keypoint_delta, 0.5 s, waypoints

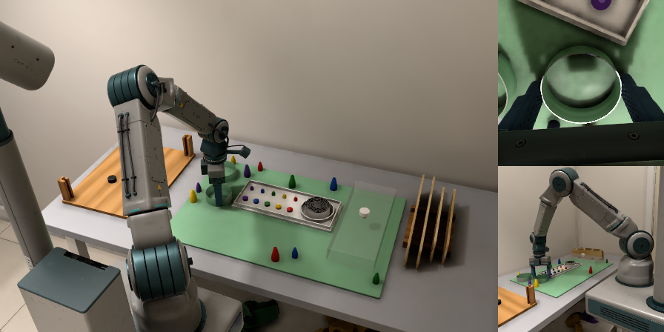R -128 992 1233, 0 100 0, 6 0 -100, 79. Base. Camera 1026, -2 59 81, 100 4 0

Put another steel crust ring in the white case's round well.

R507470498502499489500499509 B500500500
